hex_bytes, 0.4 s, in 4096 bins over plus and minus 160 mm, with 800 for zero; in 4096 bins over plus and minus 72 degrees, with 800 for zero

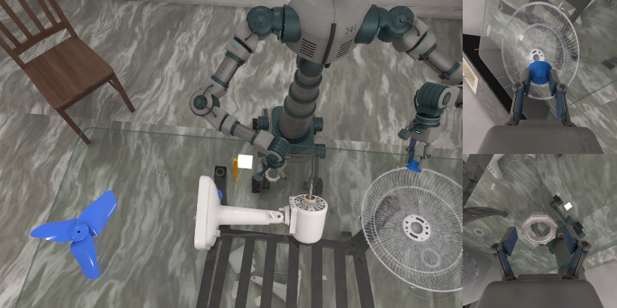R 140 1190 493, 1 100 0, -71 1 71, 83. L 565 925 420, 3 82 -57, -43 53 73, 33. Base. Camera 1204, -2 90 44, 100 2 0

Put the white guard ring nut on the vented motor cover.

80480480F7FD7FF7FF8D5800800800800800800C2B800800800
